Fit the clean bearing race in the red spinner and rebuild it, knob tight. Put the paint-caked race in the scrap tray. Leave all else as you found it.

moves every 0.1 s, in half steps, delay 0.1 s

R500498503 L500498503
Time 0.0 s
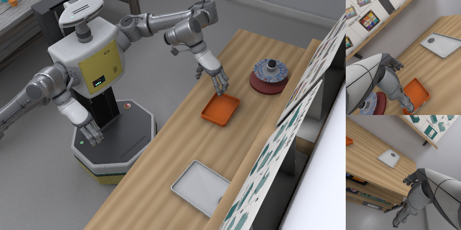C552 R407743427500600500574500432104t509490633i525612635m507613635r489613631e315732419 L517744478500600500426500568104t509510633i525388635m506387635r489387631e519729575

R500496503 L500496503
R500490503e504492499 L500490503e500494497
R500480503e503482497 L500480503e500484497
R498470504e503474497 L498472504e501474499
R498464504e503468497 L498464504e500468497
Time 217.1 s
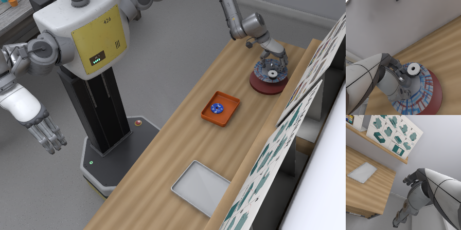C552 R406673376500600500574500432104t509490633i525612635m507613635r489613631e307651407 L592773528500600500406500535051t513483634i525415635m506416635r489417631e527696613

L499464499
L498456486
L497460470
L495476460
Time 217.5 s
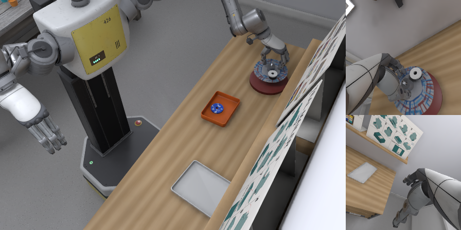C552 R406673376500600500574500432104t509490633i525612635m507613635r489613631e307651407 L591767526500600500406500535050t513483634i525416635m506416635r489416631e527693612

L497490459
L500498465
L499500476
L497498489
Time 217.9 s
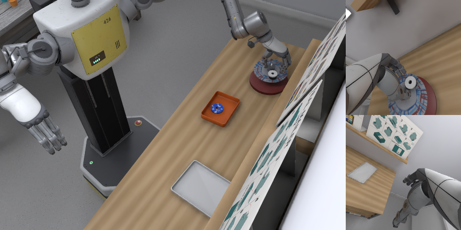C552 R406673376500600500574500432104t509490633i525612635m507613635r489613631e307651407 L591765518500600500406500535050t513483634i525416635m506416635r489416631e530696608

hold
hold
hold
L497514500500504500500t500498500i500501500m500502500r500502500
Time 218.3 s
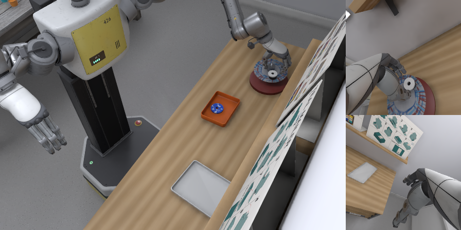C552 R406673376500600500574500432104t509490633i525612635m507613635r489613631e307651407 L591765517500600500406500535050t513483634i525416635m506416635r489416631e531697607

L497526500500510500500t500497500m500501500
L496530501t501491499i500505499m500502499
L497524503t500499500i500501500m500501500
Lt500495500i500503500m500502500
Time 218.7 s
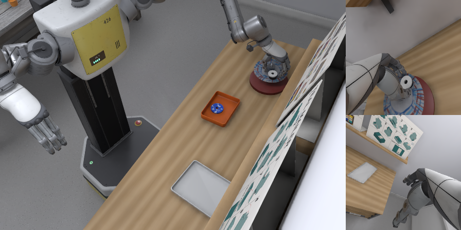C552 R406673376500600500574500432104t509490633i525612635m507613635r489613631e307651407 L591770517500600500408500539043t514477634i525419635m506418635r489418631e530700607

L499502501t499503501i500499501m500500501
hold
hold
Lt500498500i500502500m500502500r500502500
Lt501494500i500506500m500506500r500505500
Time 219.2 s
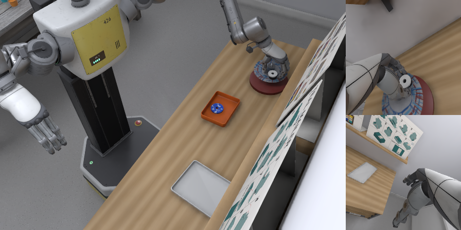C552 R406673376500600500574500432104t509490633i525612635m507613635r489613631e307651407 L591771517500600500408500539045t514479634i525419636m506418636r489418631e530701607

Lt502490500i500509500m500509500r500509500
Lt501495500i500506500m500511500r500511500
Lt500500499i500501500m500502500r500505500
Lt500495499i500503499m500500499r500504500
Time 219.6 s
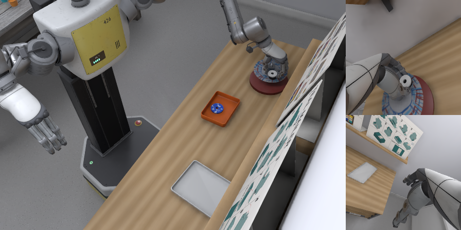C552 R406673376500600500574500432104t509490633i525612635m507613635r489613631e307651407 L591771517500600500408500539034t514475635i525425636m506426636r489428632e530701607

Lt501489498i499504499m500500499
Lt501488498i499505499m500502499
Lt501488498i499506499m500504499
L499496501t501489497i499508498r500501500
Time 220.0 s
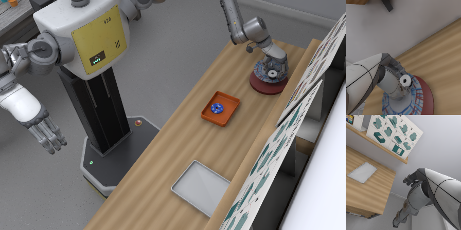C552 R406673376500600500574500432104t509490633i525612635m507613635r489613631e307651407 L591771517500600500408500539033t515473634i525425636m506424636r489430631e530701607

Lt501489497
L499494501t501489497m500505498
L497492500t501488498
L499480501t501488498
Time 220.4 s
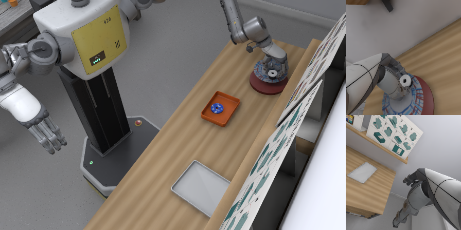C552 R406673376500600500574500432104t509490633i525612635m507613635r489613631e307651407 L591770517500600500408500539032t515473634i525425636m506425635r489431631e530700607

L498470504t501488497m500504499
L500462517t501487497
L500464533t501487497
L502476545t501488497e487454526
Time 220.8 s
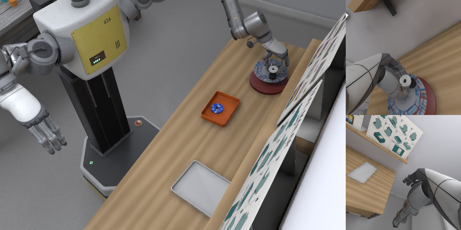C552 R406673376500600500574500432104t509490633i525612635m507613635r489613631e307651407 L591764519500600500408500539032t515473634i525425635m506425635r489431631e530697608

L502490545t501488498
L500500538t501488498
L499504525t501488498
L500502511t501487497
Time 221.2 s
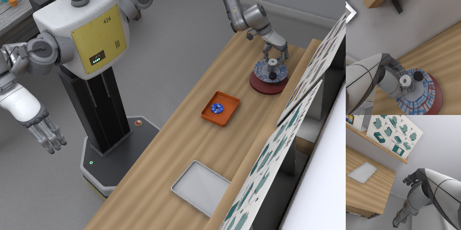C552 R406673376500600500574500432104t509490633i525612635m507613635r489613631e306651407 L591763527500600500408500539032t515473634i525425635m506425635r489431631e526689613

Lt501487497
L499498501t500487497
Lt500488497
Lt500488497
L499506501t500488497
L497514503t500488497
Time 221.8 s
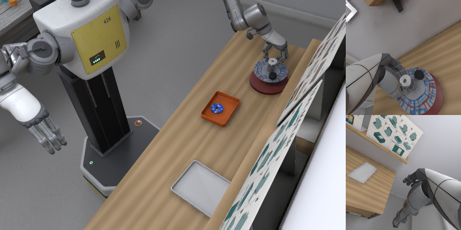C552 R406673376500600500574500432104t509490633i525612635m507613635r489613631e306651407 L592763528500600500408500539032t515473634i525425635m506425635r489431631e526688614

L497518503t500488497
L497518500t500488497
L497516500t500488497
L499514501t500488498
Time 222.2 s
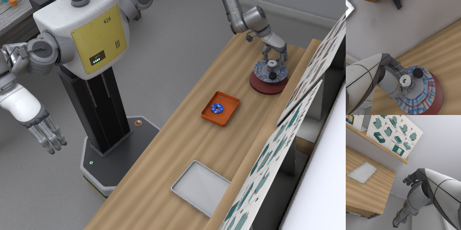C552 R406673376500600500574500432104t509490633i525612635m507613635r489613631e306651407 L591767529500600500408500539032t515473634i525425635m506425635r489431631e526690613

L499508501t500488498
L499502501t500488498
Lt500488497
Lt500487497
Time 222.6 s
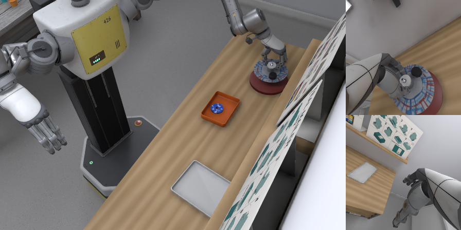C552 R406673376500600500574500432104t509490633i525612635m507613635r489613631e306651407 L591769528500600500408500539032t515473634i525425635m506425635r489431631e526692613

Lt500491498i500506499m500503499
Lt500497500i500502500m500501500
Lt500501500i500499500m500499500
Lr500499500
Lt500501500i500499500m500499500r500498500
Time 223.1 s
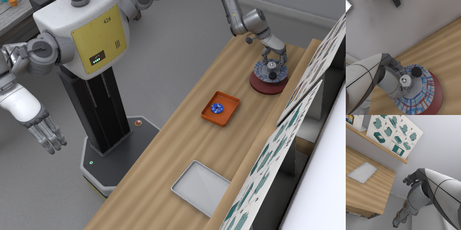C552 R406673376500600500574500432104t509490633i525612635m507613635r489613631e306651407 L591769528500600500408500539034t514474635i525424636m506424636r489431631e526692613

Li500499500m500499500
Lt500503500i500497500m500497500r500496500
Lt499506500i500494500m500494500r500492500
Lr500489500
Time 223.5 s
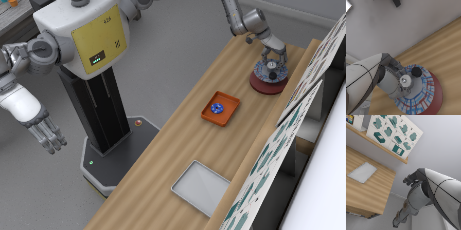C552 R406673376500600500574500432104t509490633i525612635m507613635r489613631e306651407 L591769528500600500408500539037t514476635i525423636m506423636r489429631e526692613

Lr500490500
hold
hold
hold
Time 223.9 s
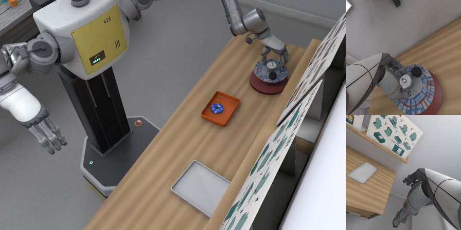C552 R406673376500600500574500432104t509490633i525612635m507613635r489613631e306651407 L591769528500600500408500539047t513481635i525418636m506418636r489418632e526692613

hold
L499494499
L496482490
L495470477
L495476460
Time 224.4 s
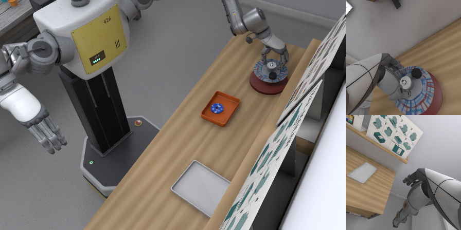C552 R406673376500600500574500432104t509490633i525612635m507613635r489613631e306651407 L591767527500600500408500539048t513481635i525417636m506417636r489417632e527692613

L496490449
L496504457
L497508473
L497506489
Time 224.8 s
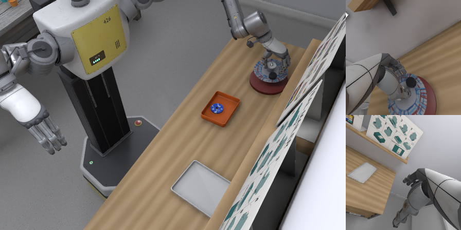C552 R406673376500600500574500432104t509490633i525612635m507613635r489613631e307651407 L591766518500600500408500539048t513481635i525417636m506417636r489417632e530696608

hold
hold
hold
L501516501499496499500t500498500i500502500m500502500r500502500
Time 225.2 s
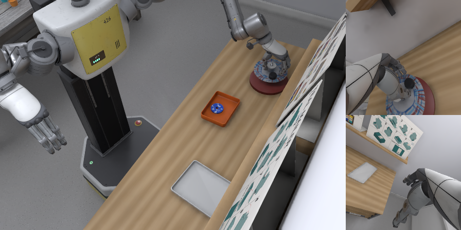C552 R406673376500600500574500432104t509490633i525612635m507613635r489613631e306651408 L591766517500600500408500539048t513481635i525417636m506417636r489417632e530697607

L503534500499492499500
L501536501
L499526501
L499514501
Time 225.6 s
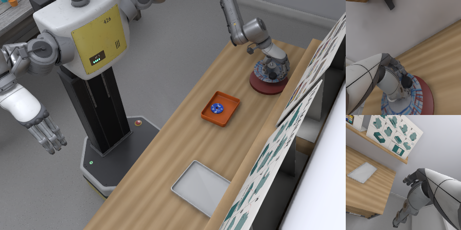C552 R406673376500600500574500432104t509490633i525612635m507613635r489613631e306651407 L591772517500600500407500536044t514479635i525419636m506419636r489418632e531702606

L499504501
hold
hold
L499500501t500500499
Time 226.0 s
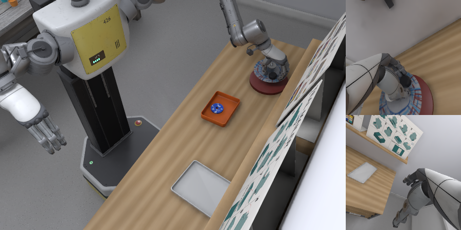C552 R406673376500600500574500432104t509490633i525612635m507613635r489613631e306651407 L591773517500600500407500536044t514479635i525419636m506419636r489418632e530703606

Lt501497500i500503500m500502500r500502500
Lt501494500i500506500m500506500r500506500
L499502501t501491500i500509500m500509500r500509500
Lt502489500m500511500r500511500
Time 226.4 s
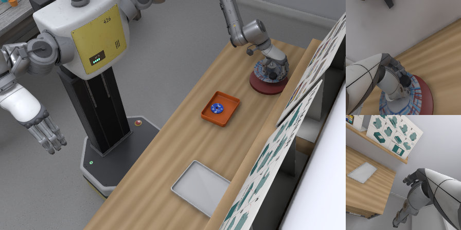C552 R406673376500600500574500432104t509490633i525612635m507613635r489613631e306651407 L591773517500600500407500536037t514477634i525423636m506423636r489422632e530703606

Lt501495500i500507500m500506500r500506500
Lt500495499i499505499m500502499r500506500
Lt502480494i499511496m500505497
Lt503468488i498517494m500508496
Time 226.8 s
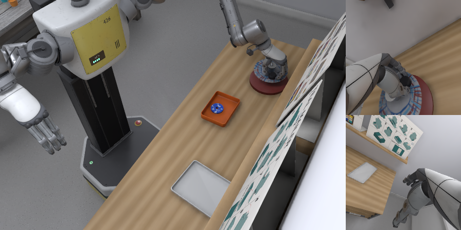C552 R406673376500600500574500432104t509490633i525612635m507613635r489613631e306651407 L591773517500600500407500536029t515474635i525428636m507428636r489430632e531703606

Lt504466487i498518493m500509496
Lt503467487i497520493m499511496
L499496501t503468487m499512496
L499484501t503468488
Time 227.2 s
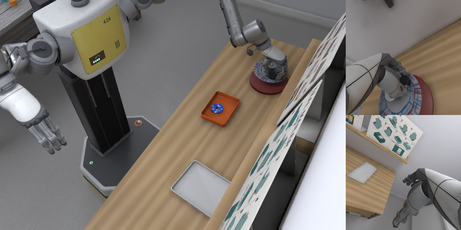C552 R406673376500600500574500432104t509490633i525612635m507613635r489613631e306651407 L591774517500600500407500536026t515470634i525428635m506427635r489433632e530703606

L499466501t502472490i498519494m500511496
L498442504t501480494i498514496m500509497
L498432507500498500500t501482494i498513496m500508497
L498446516500486500500t501482494e501466501
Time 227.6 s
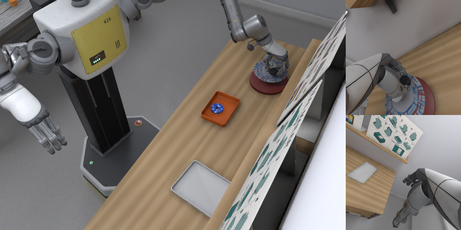C552 R406673376500600500574500432104t509490633i525612635m507613635r489613631e306651407 L591768517500600500407500536026t515470634i525428635m506427635r489433632e530699607

Re503502494 L499474523500472500500t501481494e500482500
L498492527500466500500t501479494
L498498530500466500500t502474492i498516495m500509497
L499496528500470500500t502470489i498519494m500510496
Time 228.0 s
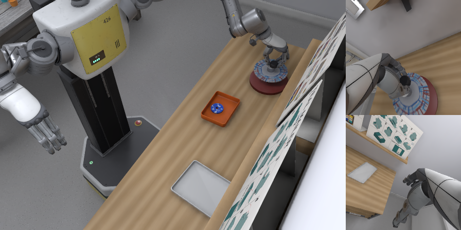C552 R406673376500600500574500432104t509490633i525612635m507613635r489613631e306651407 L591760522501600500401501517027t515471634i525428635m506427635r489433632e530694608

L499498525500474500500t502471490i498518494m500510497
L498498521500478500500t501477493i499515496m500508498
L498500516500480500500t501477493
L498504513501486501500t500477493m500508497
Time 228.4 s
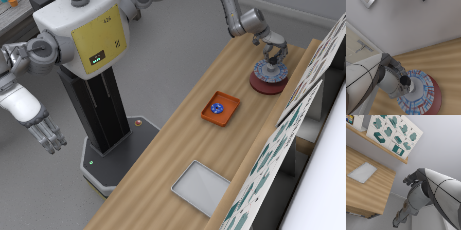C552 R406673376500600500574500432104t509490633i525612635m507613635r489613631e306651407 L591760527501600499400501498027t515471634i525429635m506427635r489433632e530694608

L500506508501492501500t500478493i498514496
Lt500479494i498513496
Lt500480494
Lt500480494
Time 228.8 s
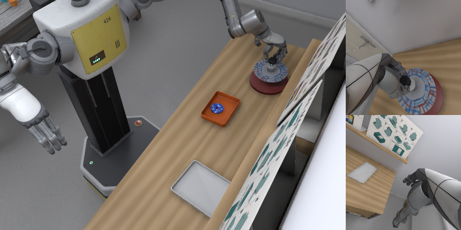C552 R406673376500600500574500432104t509490633i525612635m507613635r489613631e306651407 L591761528500600500400500493027t515471634i525429636m506427635r489433632e530695608

Lt500479494
Lt500479494
L497500500t500478494
Lt500478493
L497504500t500478493
L499506501t500478493
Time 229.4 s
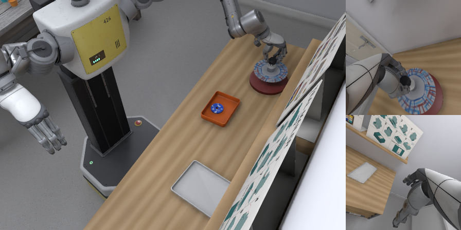C552 R406673376500600500574500432104t509490633i525612635m507613635r489613631e306651407 L591762528500600500400500493027t515471634i525429635m506428635r489433632e530695608

L499508501t500478494
L499508501t500478494
L499508501t500478493
L499508501t500478493
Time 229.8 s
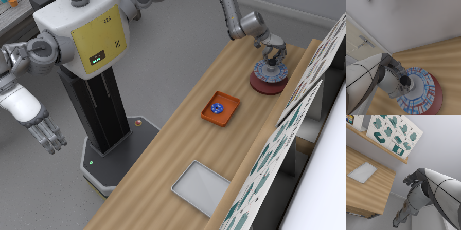C552 R406673376500600500574500432104t509490633i525612635m507613635r489613631e306651407 L591764528500600500400500493027t515471634i525429635m506428635r489433632e530697608

Lt500477492i498514495
Lt500479493i498513496
Lt500475492i498515495m500509497
Lt500476492
L496500501500502500500t501471490i498517495m500510497
L496500501500508500500t501470489i497518494
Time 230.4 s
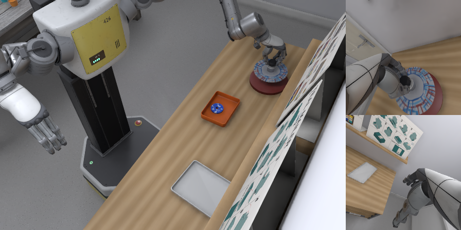C552 R406673376500600500574500432104t509490633i525612635m507613635r489613631e306651407 L591765528500600500400500493026t515471634i525429635m506428635r489433632e530697608

L499500501500518500500t500471490
L499500501500546500500t500473491i497517495
L497500503500572500500t500474491i498516495m500509497
L498502504499588501500t500475492i499515495
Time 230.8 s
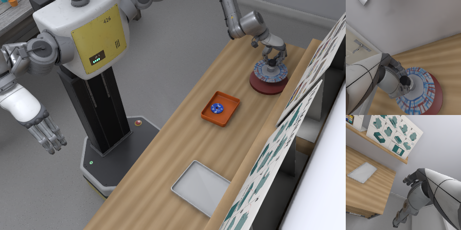C552 R406673376500600500574500432104t509490633i525612635m507613635r489613631e306651407 L591765528501600500400501510026t515471634i524429635m506428635r489433632e528695610

L498502504499594501500t499476492
L498500504499586501500t499477493i499514496e496452501
L500500503499574501500t499478493i498514496m500508497
L501502504500568500500t499478493
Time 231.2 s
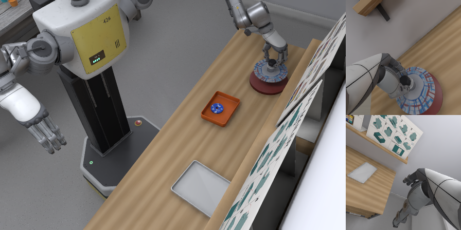C552 R406673376500600500574500432104t509490633i525612635m507613635r489613631e306651407 L591765528500600500426500567026t515471634i525429635m506427635r489433632e525684614

L501502504500566500500t499477493
L503502503500564500500t499477493
L503502503500568500500t499476492e520544478
Re501500499 L501500501500580500500t499476492i498515495
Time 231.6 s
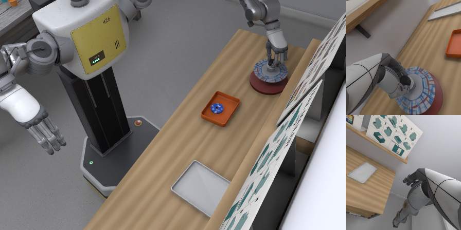C552 R405673376500600500574500432104t509490633i525612635m507613635r489613631e307651407 L591765528500600500465500594026t515471634i525429635m506428635r489433632e527683611

L503502503500592503500t499475492
L503500500500600503500t499475492m500509497
L503500500501600501500t499475491e547552407
L501500499500598500500t499474491i497516495
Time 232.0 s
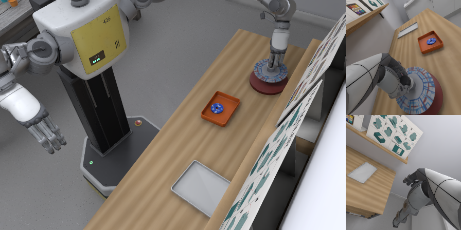C552 R406673376500600500574500432104t509490633i525612635m507613635r489613631e307651407 L591765529500600499528501596026t515471634i526429635m506427635r489433632e534696601

L501500499500590500500t499474491
L501500499501558501500t499474491
L500500497503524500500t499474491
Lt499475491
